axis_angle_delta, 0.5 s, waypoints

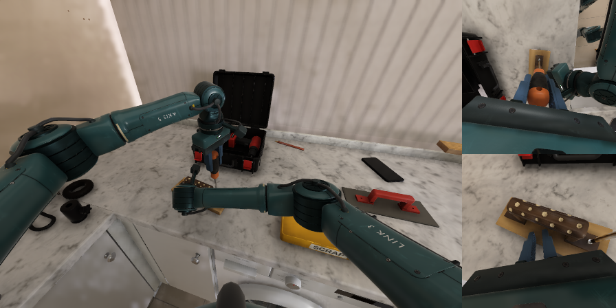R 539 136 34, 67 10 -74, 12 -99 -2, 14. L 526 52 197, 2 0 -100, -81 59 -1, 32. Base. Head 0 35. Camera 116 0 526, 82 0 -58, 0 -100 0

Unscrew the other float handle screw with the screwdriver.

right position: 0.0 -0.1 -0.6; rotation: 0.33 0.93 0.18 0.6
left position: 0.2 -0.1 -0.1; rotation: 0.00 0.00 -1.00 68.8; gripper: 0.0
base: 0.0 0.0 0.0
head: 0.1 -0.1
